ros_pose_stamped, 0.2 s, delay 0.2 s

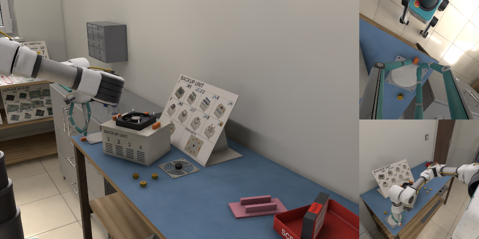R 396 103 866, 0 10 -99, -1 99 10, 17, tips 0 -31 200, 6 3 199, -6 4 200. Base. Camera -37 -1368 1463, 51 79 -35, 84 -54 1
pose: {position: {x: 0.3955, y: 0.1032, z: 0.8662}, orientation: {x: -0.005, y: 0.999, z: 0.051, w: 0.000}}
gripper: {position: 0.0172}
thumb: {thumb_x: 0.0000, thumb_y: -0.0312, thumb_z: 0.1997}
index: {index_x: 0.0059, index_y: 0.0034, index_z: 0.1995}
middle: {middle_x: -0.0061, middle_y: 0.0036, middle_z: 0.1999}
base: {forward: 0.0000, left: 0.0000, turn_left: 0.000}

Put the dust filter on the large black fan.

pose: {position: {x: 0.3947, y: 0.1038, z: 0.8404}, orientation: {x: -0.001, y: 0.999, z: 0.051, w: 0.000}}
gripper: {position: 0.0164}
thumb: {thumb_x: 0.0000, thumb_y: -0.0315, thumb_z: 0.1996}
index: {index_x: 0.0051, index_y: 0.0034, index_z: 0.1998}
middle: {middle_x: -0.0055, middle_y: 0.0035, middle_z: 0.1998}
